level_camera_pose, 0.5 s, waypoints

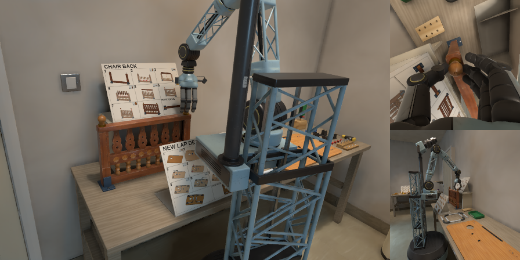R -23 378 1340, 0 100 -1, 20 -1 -98, 28, tips 0 -26 178, 30 31 178, 0 26 180, -30 31 178. Base. Camera 1469, 2 35 93, 100 -6 0
R494594585500600499520499402028t500500500i500500500m500500500r500500500 B500500500

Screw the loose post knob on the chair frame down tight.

R494595584500600499519499402013t500516491m500484495
